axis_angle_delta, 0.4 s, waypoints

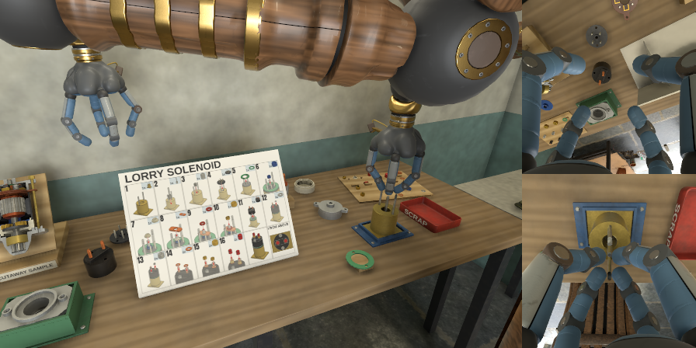R 407 -27 160, 0 0 -100, -69 -72 0, 19, tips 0 -19 179, 19 0 179, 0 19 179, -19 0 179. L 642 697 337, 0 0 -100, 33 -94 0, 83, tips 0 52 179, 51 0 179, 0 -51 179, -51 0 179. Base. Camera -191 553 569, 86 -28 -43, -32 -95 -3

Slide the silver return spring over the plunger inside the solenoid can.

right position: 3.4 -2.6 2.8; rotation: -0.06 -0.02 -1.00 2.9; gripper: 2.9; thumb: 0.0 -0.5 0.0; index: 0.6 0.0 0.0; middle: 0.0 0.5 0.0; ring: -0.5 0.0 0.0
left position: 0.0 -0.1 0.1; gripper: 8.4; thumb: 0.0 0.0 0.0; index: 0.0 0.0 0.0; middle: 0.0 0.0 0.0; ring: 0.0 0.0 0.0
base: 0.0 0.0 0.0
